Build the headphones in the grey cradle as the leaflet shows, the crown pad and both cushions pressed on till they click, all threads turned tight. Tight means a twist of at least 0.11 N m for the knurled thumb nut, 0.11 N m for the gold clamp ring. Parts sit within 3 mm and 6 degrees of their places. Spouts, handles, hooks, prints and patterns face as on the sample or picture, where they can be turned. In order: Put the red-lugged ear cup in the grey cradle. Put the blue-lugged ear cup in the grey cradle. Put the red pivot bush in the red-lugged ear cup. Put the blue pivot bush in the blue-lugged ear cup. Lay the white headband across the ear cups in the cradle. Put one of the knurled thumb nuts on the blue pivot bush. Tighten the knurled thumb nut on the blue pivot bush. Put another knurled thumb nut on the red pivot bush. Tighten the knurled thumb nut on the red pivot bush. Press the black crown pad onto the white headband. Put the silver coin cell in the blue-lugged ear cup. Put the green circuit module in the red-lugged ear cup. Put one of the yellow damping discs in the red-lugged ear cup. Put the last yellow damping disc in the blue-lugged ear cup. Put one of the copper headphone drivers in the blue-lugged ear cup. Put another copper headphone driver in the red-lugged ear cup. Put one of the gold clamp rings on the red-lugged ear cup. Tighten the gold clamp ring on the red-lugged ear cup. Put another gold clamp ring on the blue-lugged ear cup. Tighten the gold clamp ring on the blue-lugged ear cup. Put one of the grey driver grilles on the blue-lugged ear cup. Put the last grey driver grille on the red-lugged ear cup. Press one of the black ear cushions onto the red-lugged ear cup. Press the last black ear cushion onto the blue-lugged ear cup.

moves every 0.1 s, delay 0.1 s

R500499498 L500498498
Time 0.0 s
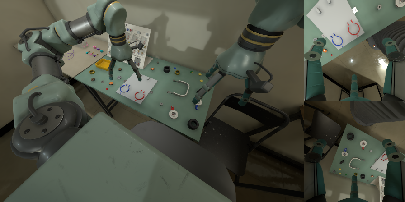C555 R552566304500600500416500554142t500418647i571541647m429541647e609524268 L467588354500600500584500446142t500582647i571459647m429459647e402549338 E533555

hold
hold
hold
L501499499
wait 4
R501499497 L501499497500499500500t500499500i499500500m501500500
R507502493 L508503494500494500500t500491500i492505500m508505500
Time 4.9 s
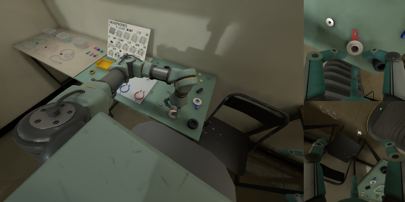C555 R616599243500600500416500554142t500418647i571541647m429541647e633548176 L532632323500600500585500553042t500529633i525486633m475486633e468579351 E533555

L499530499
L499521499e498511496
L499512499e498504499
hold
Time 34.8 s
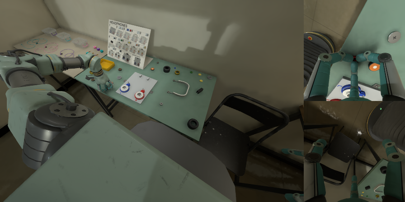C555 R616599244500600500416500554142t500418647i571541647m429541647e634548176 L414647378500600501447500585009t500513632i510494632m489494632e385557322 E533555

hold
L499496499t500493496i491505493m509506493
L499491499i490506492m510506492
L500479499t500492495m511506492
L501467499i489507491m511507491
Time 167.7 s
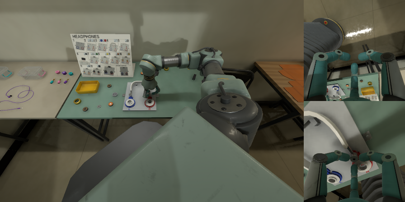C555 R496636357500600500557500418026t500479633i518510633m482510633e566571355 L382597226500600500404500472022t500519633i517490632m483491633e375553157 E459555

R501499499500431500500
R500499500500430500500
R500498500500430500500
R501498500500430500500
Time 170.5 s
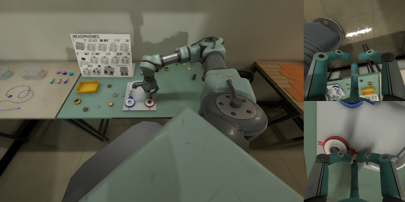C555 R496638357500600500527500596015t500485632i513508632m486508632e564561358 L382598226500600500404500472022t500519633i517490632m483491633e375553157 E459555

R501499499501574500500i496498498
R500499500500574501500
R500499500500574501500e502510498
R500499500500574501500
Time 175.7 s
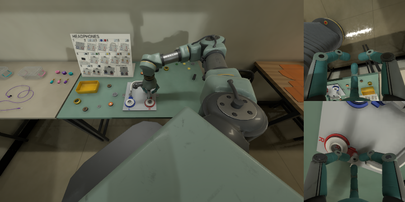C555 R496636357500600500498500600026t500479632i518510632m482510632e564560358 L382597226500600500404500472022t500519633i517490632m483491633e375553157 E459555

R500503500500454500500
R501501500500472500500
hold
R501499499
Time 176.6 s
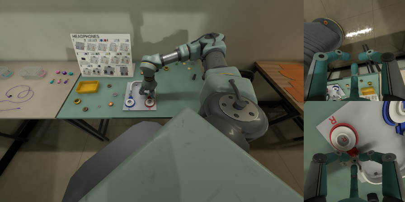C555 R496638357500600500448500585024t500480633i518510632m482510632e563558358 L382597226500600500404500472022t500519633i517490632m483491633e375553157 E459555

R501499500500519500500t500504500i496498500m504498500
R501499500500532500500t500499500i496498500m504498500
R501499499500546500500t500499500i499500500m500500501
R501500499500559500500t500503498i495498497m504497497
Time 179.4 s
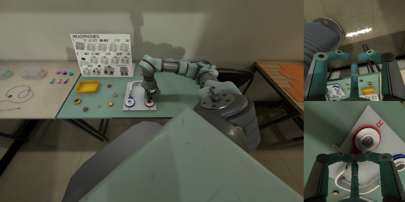C555 R495638357500600500400500495015t500485633i514506632m487509633e565586351 L382597226500600500404500472022t500519633i517490632m483491633e375553158 E459555

R500500500500501500500
hold
Rt500503499i496500499m502497498
R500499500500498500500t500501499i498500499m501499499
R500498500500496500500t500499500i501500500m499500500
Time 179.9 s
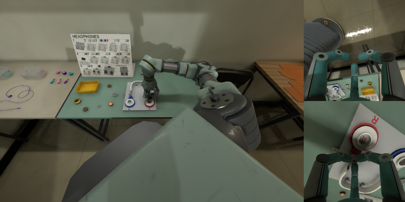C555 R495638357500600500400500503015t500485633i514506632m487509633e565587351 L382597226500600500404500472022t500519633i517490632m483491633e375553158 E459555

R500497500500490500500t500498500i502501500m498501500
R500496500500481500500t500496500i504502500m497502500
R501495499500463500500t500495500i504503500m496503500
R502495499500445500500m497502500
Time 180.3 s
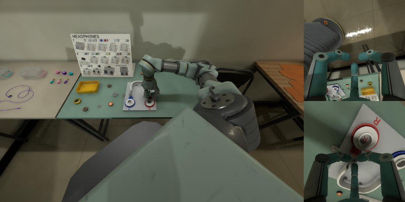C555 R495637357500600500400500493019t500483633i516507632m485509633e565586351 L382597226500600500404500472022t500519633i517490632m483491633e375553157 E459555

R502496499500433500500i501502500
R502497499500429500500m499500500
R501498499500428500500i500501500
R501499499499428500500
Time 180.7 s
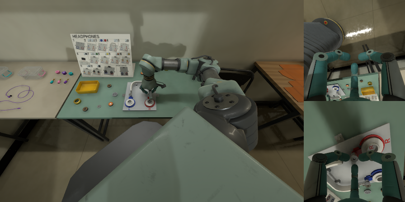C555 R496636357501600501428501431025t500479633i518509632m483511633e566580353 L382597226500600500404500472022t500519633i517490632m483491633e375553157 E459555

R501499499499428500500
R501499500499428500500
R501499500500428500500
R501499500500428500500
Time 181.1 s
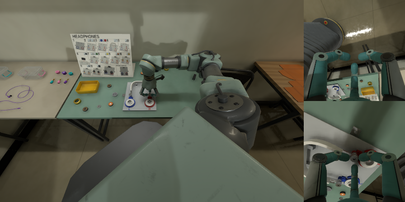C555 R496636357500600500504500400026t500479633i518510632m482511633e566574355 L382597226500600500404500472022t500519633i517490632m483491633e375553157 E459555

R501499499500428500500
R501498499500428500500
R501498499499428500500
R501498500500428500500
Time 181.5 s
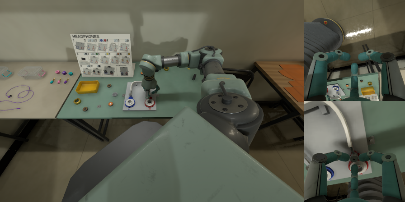C555 R496636357500600500578500437026t500479633i518510632m482511633e566570356 L382597226500600500404500472022t500519633i517490632m483491633e375553157 E459555

R501499500499428500500
R501499500500428500500
R501501499500428500500
R500502499500429500500
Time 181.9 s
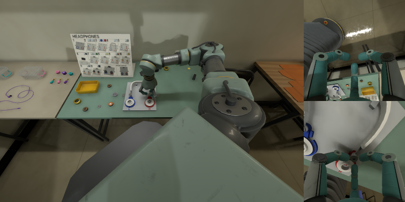C555 R496636357500600500599500517026t500479633i518510632m482511633e565566357 L382597226500600500404500472022t500519633i517490632m483491633e375553157 E459555

R500503499500439500500
R501503499499453500500
R501502500500472500500
hold
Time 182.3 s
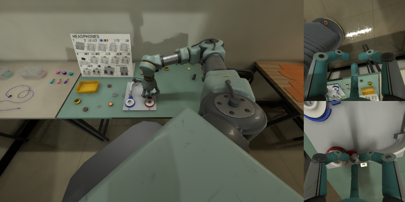C555 R496637357500600501562499579026t500479633i518510632m482511633e564563358 L382597226500600500404500472022t500519633i517490632m483491633e375553157 E459555

R501499500500496500500
hold
hold
R500499499500502500500t500505500i497498500m503497500
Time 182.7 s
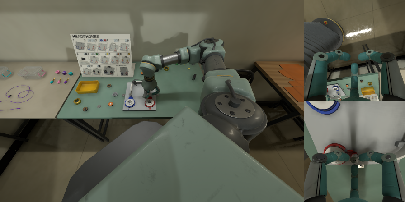C555 R496638357500600500552500586026t500479633i518510632m482511633e564563358 L382597226500600500404500472022t500519633i517490632m483491633e375553157 E459555

R500499499500505500500i496498500m504497500
R500499499500511500500t500505500i496498500m504497500
R501499500500519500500t500504500i496498500m504498500
R501499500500533500500t500504500i496498500m504498500
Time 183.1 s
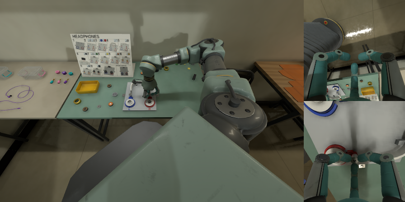C555 R496638357500600500558500581017t500484633i515508632m486508633e564563358 L382597226500600500404500472022t500519633i517490632m483491633e375553157 E459555

R501499499500545500500t500499500i499500500m501500500
R501500499501552500500t500502498i495498497m505496496
R501501499501553500500
R500501499501546500500t500504498i495498497m504494496
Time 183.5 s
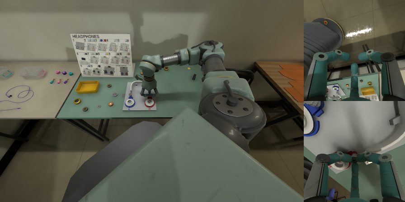C555 R496638357500600500590500543015t500484632i514507632m488509633e565565357 L382597226500600500404500472022t500519633i517490632m483491633e375553157 E459555

R500501500500537500500i494498497
R500501500500529500500t500505497m505493496
R500501500500523500500i492498496m505492496
R500501500500515500500
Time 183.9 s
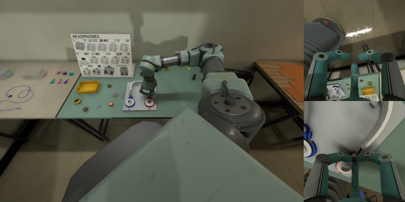C555 R495638357501600500600499501015t500484632i514507632m488509632e565567357 L382597226500600500404500472022t500519633i517490632m483491633e375553158 E459555

Rt500506497i491497495m506491495
Rt500507496i490497494m507490494
hold
Rt500508495i489496493m508489493
R500501500500502500500i488496492m509488492
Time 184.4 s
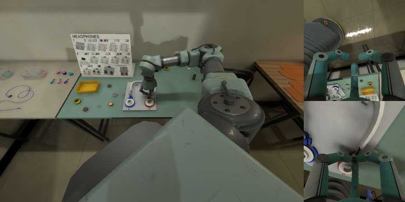C555 R495638357501600500600499491015t500484632i514507632m488509632e565568357 L382597226500600500404500472022t500519633i517490632m483491633e375553158 E459555

R500501500501513500500
R500501500501525500500t500509495i487495492
R500501500501534501500
R500501500500538501500
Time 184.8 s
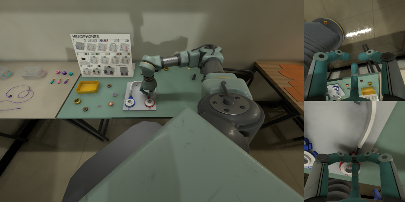C555 R495638357501600500597500474015t500484632i514507632m488509632e565569357 L382597226500600500404500472022t500519633i517490632m483491633e375553158 E459555

R500501500500539501500m509487491
R500501500500537500500
R500501500500526500500
R500501500500514500500i486496491m508486491
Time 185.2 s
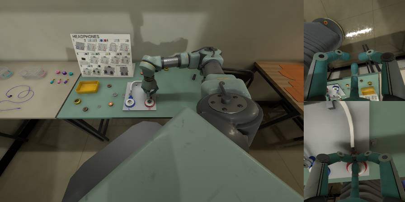C555 R495638357500600500577500436015t500484633i514506633m488509632e565571356 L382597226500600500404500472022t500519633i517490632m483491633e375553158 E459555

hold
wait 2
R501500500t500505497i492498496m505494496
R501499500t500499500i499500500m501500500
Rt500498500i501501500m499501500
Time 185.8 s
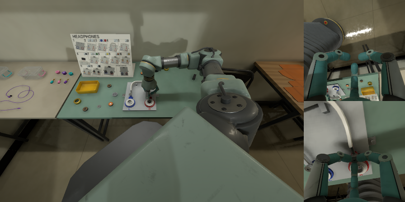C555 R495638357500600500572500430015t500485633i515506633m488507632e565572356 L382597226500600500404500472022t500519633i517490632m483491633e375553158 E459555

Rt500497500i503502500m497502500
Rt500496500i504502500m496502500
Rt500496500i504503500m495503500
Ri502502500
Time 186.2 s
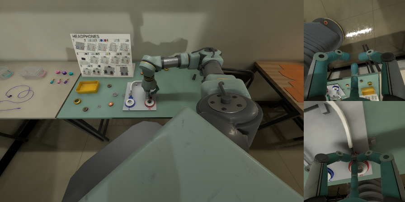C555 R495638357500600500571500430020t500482633i517508633m485509632e566572355 L382597226500600500404500472022t500519633i517490632m483491633e375553157 E459555

R500497499i500502500m498501500
R500491499
R500481499
R501468499
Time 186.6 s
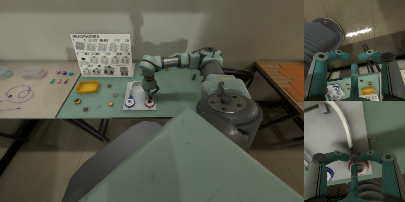C555 R495637357500600500571500430026t500479633i518510633m482511632e566571356 L382597226500600500404500472022t500519633i517490632m483491633e375553157 E459555

R501459499
R501461499
R500469499
R500482499
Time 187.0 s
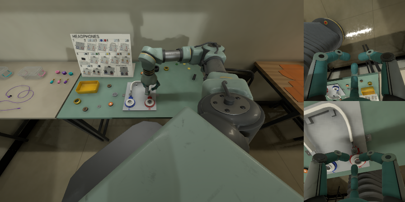C555 R495625357500600500571501430026t500479633i518510633m482511632e566566357 L382597226500600500404500472022t500519633i517490632m483491633e375553157 E459555

R501491500
hold
hold
hold
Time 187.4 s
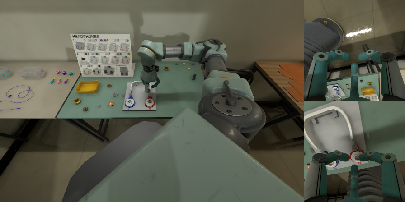C555 R495621357500600500572500430026t500479633i518510633m482511632e566564357 L382597226500600500404500472022t500519633i517490632m483491633e375553157 E459555

hold
Rt500493506i506504506m493503506
Rt500475515i522513515m477513515
Rt500458515i538522515m462522515
Rt500452508i545526508m456526508
Rt500465500
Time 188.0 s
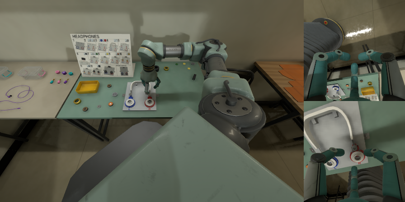C555 R495621357500600500571500430071t500456647i537521647m462522646e566564357 L382597226500600500404500472022t500519633i517490632m483491633e375553157 E459555

Rt500479497i519511497m481511497
hold
hold
hold
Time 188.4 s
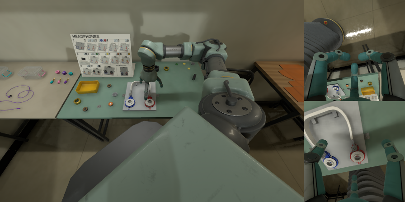C555 R495621357500600500571500430142t500420647i570540647m430541647e566564357 L382597226500600500404500472022t500519633i517490632m483491633e375553157 E459555

Rt500499500
R502499500t500505501i496498500m504498500
R509499504500499500500t500513500i490494500m511494500
R519499510500497500500m510494500
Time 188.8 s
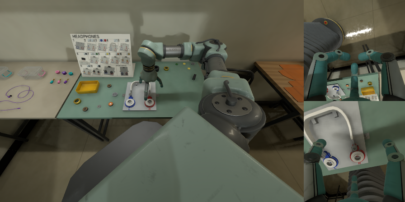C555 R495621357500600500572500430142t500419647i570540647m430541647e566564357 L382597226500600500404500472022t500519633i517490632m483491633e375553157 E459555

R536499518500496500500t500509499i491495499m509494499
R550499526500495500500t500506500i491495500m509494500
R562499532500494500500t500505500i491495500m510494500
R567499535500493500500t500505500i490494500m511494500
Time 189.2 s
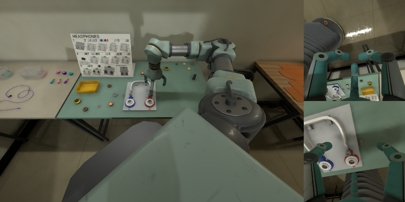C555 R505621362500600500574500433117t500433646i558533647m443533646e575562354 L382597226500600500404500472022t500519633i517490632m483491633e375553157 E459555

R570500536500493500500t500506500i491495500m510494500
R570500536500493500500t500507500i490495500m510494500
R570500536500493500500t500508500i490494500m511494500
R570499536500492500500t500508500i490494500m511494500
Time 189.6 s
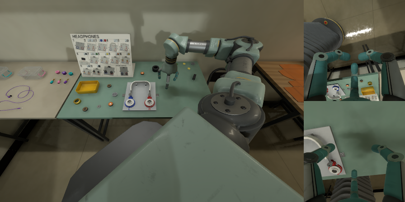C555 R528622374500600500579500439095t500440647i547527647m455526647e591556345 L382597226500600500404500472022t500519633i517490632m483491633e375553157 E459555

R571499536501492500500t500509500i490494500m511494500
R571499537501492500500t500509500i490494500m510494500
R570499537501492500500t500510500i489494500m511494500
R570500536500492499500t500512500i490494500m505497500
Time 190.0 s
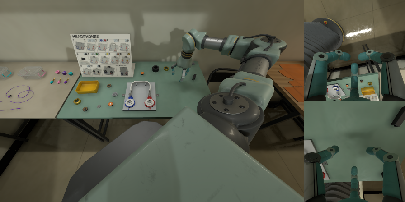C555 R552622387500600500585500447069t500451647i535520647m467519647e600552337 L382597226500600500404500472022t500519633i517490632m483491633e375553157 E459555

R568499535500493499500t500512500i495497500m505497500
R566499533501493499500t500512500i496498500
R556499528501494500500t500501499i497498499
R545499522501494500500t500504498i491495497m509495497
